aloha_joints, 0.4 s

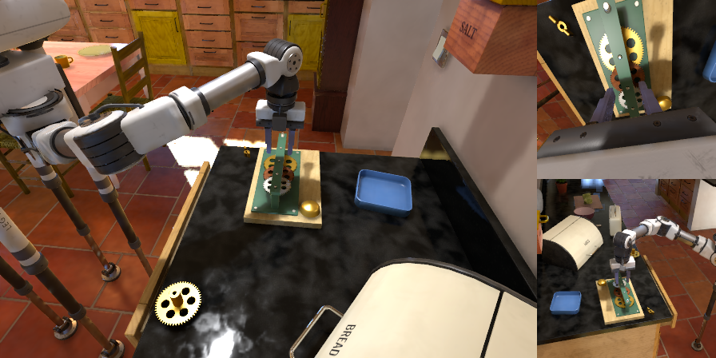R joints 24 109 -83 79 -72 100 -44, 780 173 122, 0 0 -100, 98 20 0, 42. Torso joints 577. Base. Camera 943 -419 546, -23 72 -65, 95 31 0
[0.418, 1.908, -1.450, 1.374, -1.258, 1.752, -0.771, 0.39, 0.577, 0.000, 0.000, 0.000]

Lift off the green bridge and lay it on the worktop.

[0.427, 1.881, -1.469, 1.405, -1.278, 1.721, -0.761, 0.39, 0.577, 0.000, 0.000, 0.000]
